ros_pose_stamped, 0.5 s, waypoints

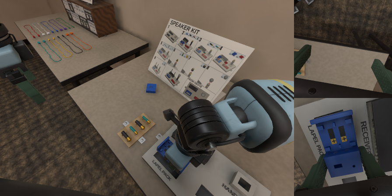R 334 -72 71, 0 0 -100, 76 -65 0, 56. L 420 360 240, -1 0 -100, 66 75 -1, 110. Base. Camera 207 11 483, 66 9 -75, 13 -99 0
right_pose: {position: {x: 0.3344, y: -0.0721, z: 0.0710}, orientation: {x: 0.908, y: 0.419, z: -0.002, w: 0.001}}
right_gripper: {position: 0.0556}
left_pose: {position: {x: 0.4204, y: 0.3604, z: 0.2400}, orientation: {x: -0.353, y: -0.936, z: 0.002, w: 0.003}}
left_gripper: {position: 0.1100}
base: {forward: 0.0000, left: 0.0000, turn_left: 0.000}

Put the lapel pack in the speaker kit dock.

right_pose: {position: {x: 0.3284, y: -0.0649, z: 0.0561}, orientation: {x: 0.901, y: 0.435, z: -0.002, w: 0.001}}
right_gripper: {position: 0.0456}
left_pose: {position: {x: 0.4203, y: 0.3600, z: 0.2403}, orientation: {x: -0.353, y: -0.936, z: 0.002, w: 0.003}}
base: {forward: -0.0001, left: 0.0002, turn_left: 0.000}
